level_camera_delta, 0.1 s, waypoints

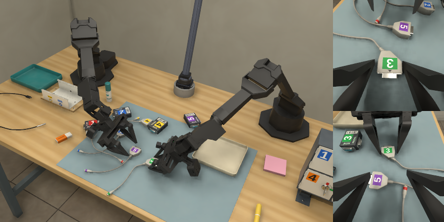R -99 776 756, 63 75 -22, -34 0 -94, 66. L -11 817 722, -60 77 22, 34 0 94, 50. Camera 828, 3 62 78, 100 -4 0

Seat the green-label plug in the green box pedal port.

R504498496500503499500 L500500500501501499499
